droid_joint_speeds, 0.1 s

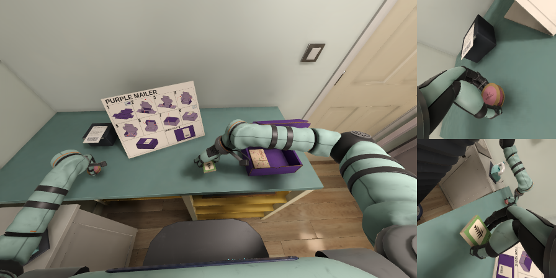R joints 59 45 -68 115 90 -59 -13, 366 -13 132, 21 5 -98, -21 98 0, 44, tips 13 8 105, 17 64 105, 3 64 105. L joints 2 45 0 99 40 -86 61, 415 511 38, -10 18 -98, -87 -49 0, 40, tips 12 -10 104, 18 -63 105, 3 -63 105. Torso joints 347. Base. Head -3 49. Camera 89 -2 623, 63 -3 -77, -5 -100 0

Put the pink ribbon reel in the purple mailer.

[-0.25, 0.69, 0.17, 0.15, 0.39, 0.17, -0.59, 0.64, 0.000, 0.000, 0.000, 0.000, 0.000, 0.000, 0.000, 0.000, 0.000, 0.10, 0.18, 0.35, 0.44, 0.63, -0.80, 0.14, 0.69, 0.000, 0.000, 0.000, 0.000, 0.000, 0.000, 0.000, 0.000, 0.000, 0.000, 0.000, 0.000, 0.00, 0.00, 0.00]
